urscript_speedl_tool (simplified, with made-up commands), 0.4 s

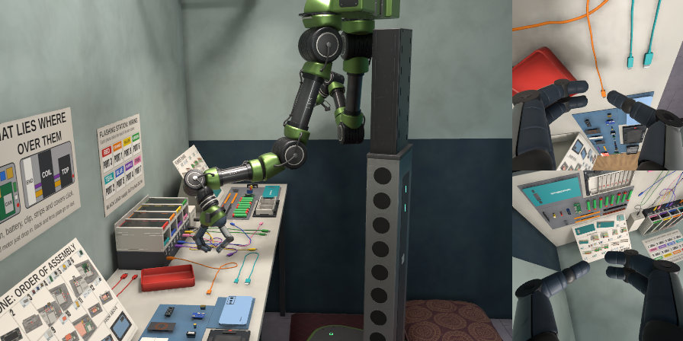R 213 318 2542, -72 68 -16, -4 -26 -96, 19, tips 0 -19 130, 12 17 131, -12 18 130. L -156 637 1581, -3 98 -19, 92 -5 -39, 24, tips 0 21 129, 12 -20 131, -12 -20 131. Base. Camera 735, -1 23 97, 100 3 0

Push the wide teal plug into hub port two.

right: speedl(in_tool([-0.001, 0.000, 0.000, 0.00, 0.00, 0.00]), a=5)
right: rq_move(216)
right: set_thumb([0.000, 0.000, 0.000])
right: set_index([0.000, 0.000, 0.000])
right: set_middle([0.000, 0.000, 0.000])
left: speedl(in_tool([0.067, 0.192, 0.082, -0.19, -0.01, -0.40]), a=5)
left: rq_move(206)
left: set_thumb([0.000, 0.000, 0.000])
left: set_index([0.000, 0.000, 0.000])
left: set_middle([0.000, 0.000, 0.000])
set_base([0.000, 0.000, 0.000])
